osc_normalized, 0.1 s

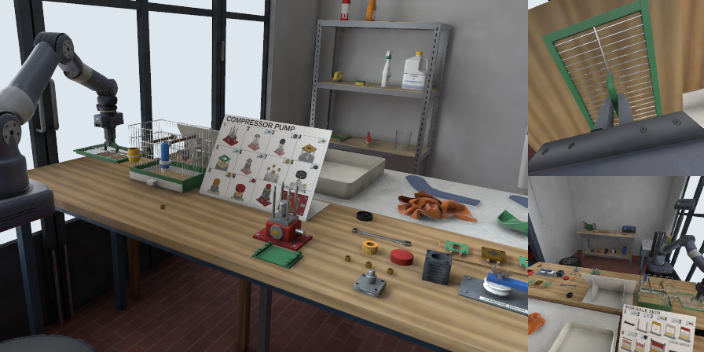R 622 210 917, 0 -1 -100, 100 1 0, 11. Base. Camera -559 -1224 1362, 82 48 -30, 52 -85 4

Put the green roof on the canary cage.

[0.004, -0.039, 0.141, 0.000, 0.000, 0.000, 1.00, 0.000, 0.000, 0.000]
